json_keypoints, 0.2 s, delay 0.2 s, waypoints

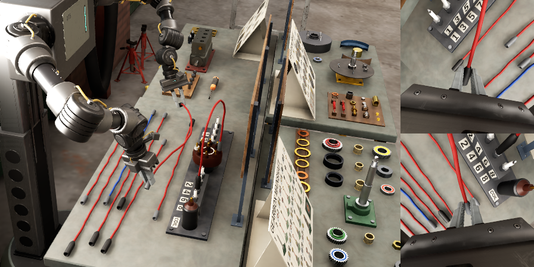R 466 -255 125, 29 16 -95, 90 -37 21, 15. L 455 294 117, 38 -17 -91, -84 -48 -25, 17. Base. Camera 810 -1589 1219, -11 83 -55, 98 18 7
{"right": {"points": [431.8, -274.4, 238.2, 450.3, -248.9, 121.1, 481.9, -261.8, 128.5]}, "left": {"points": [410.5, 315.1, 226.1, 439.9, 285.5, 112.0, 471.1, 303.5, 121.5]}, "base": [0.0, 0.0, 0.000]}

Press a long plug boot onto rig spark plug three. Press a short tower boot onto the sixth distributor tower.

{"right": {"points": [418.6, -260.5, 256.0, 471.2, -209.5, 160.4, 486.8, -221.8, 164.6]}, "left": {"points": [395.2, 335.4, 237.4, 465.3, 291.2, 150.0, 477.9, 305.8, 155.0]}, "base": [-0.3, 0.0, 0.000]}
